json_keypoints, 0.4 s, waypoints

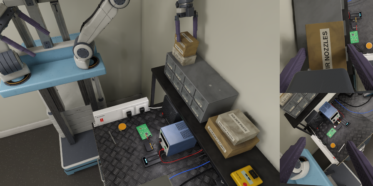R 543 37 785, 18 66 -73, 64 -65 -42, 80. L 502 668 655, 37 1 -93, 1 -100 -1, 80. Camera 1185 166 1122, -64 24 -73, 35 94 0
{"right": {"points": [520.9, -42.3, 872.6, 510.8, 68.8, 805.9, 574.5, 4.3, 763.8]}, "left": {"points": [457.3, 667.2, 766.3, 502.0, 618.3, 654.5, 501.5, 718.3, 655.3]}}

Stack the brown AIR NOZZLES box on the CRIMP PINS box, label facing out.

{"left": {"points": [458.0, 662.9, 818.6, 502.6, 613.9, 706.7, 502.1, 713.9, 707.4]}}
